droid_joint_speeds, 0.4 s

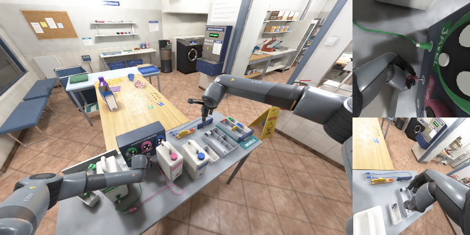R joints 88 57 -83 86 -114 67 -112, 655 -131 1268, 0 -1 -100, 97 -23 0, 34, tips 17 22 124, 26 72 124, 6 72 124, -13 40 67. L joints 36 49 -83 86 21 -39 -111, 588 217 932, 89 -14 -44, 43 -11 90, 0, tips 13 -36 122, 24 -57 124, 6 -45 63, -14 -43 57. Torso joints 921. Base. Camera 134 3 1687, 77 3 -63, 4 -100 0

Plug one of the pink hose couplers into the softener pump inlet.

[-0.01, -0.04, 0.00, -0.07, 0.01, -0.01, -0.03, 0.65, 0.000, 0.000, 0.000, 0.000, 0.000, 0.000, 0.000, 0.000, 0.000, 0.000, 0.000, 0.000, 0.06, -0.05, -0.02, -0.16, 0.13, 0.10, -0.10, 1.00, -0.005, -0.003, -0.002, 0.000, 0.000, 0.000, 0.000, 0.000, 0.000, 0.000, 0.000, 0.000, 0.000, -0.001, 0.000, 0.000]
